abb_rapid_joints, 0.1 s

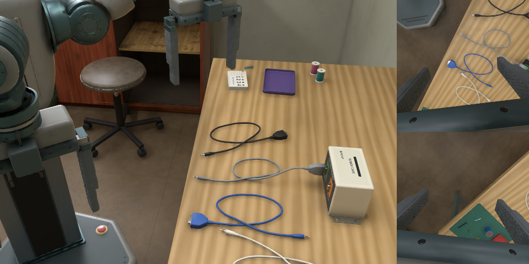R joints 107 12 -88 84 -74 97 -107, 606 16 314, 0 0 -100, 0 100 0, 128. L joints -1 121 19 127 125 -85 41, 382 407 349, 0 0 -100, 0 100 0, 128. Torso joints 679. Camera 1062 15 767, -70 39 -60, 49 87 0
T_ROB_R: MoveAbsJ [107.3,11.9,-87.7,83.9,-73.8,97.4,-106.6], vmax, fine, tool0;
T_ROB_R: g_MoveTo 128.0;
T_ROB_L: MoveAbsJ [-0.9,120.5,19.1,126.7,124.5,-84.8,40.6], vmax, fine, tool0;
T_ROB_L: g_MoveTo 128.0;
Set_torso [679.2];

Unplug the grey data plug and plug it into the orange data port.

T_ROB_R: MoveAbsJ [107.3,11.9,-87.7,84.0,-73.7,97.4,-106.5], vmax, fine, tool0;
T_ROB_L: MoveAbsJ [-0.8,120.4,19.1,126.7,124.6,-84.9,40.6], vmax, fine, tool0;
T_ROB_L: g_MoveTo 88.0;
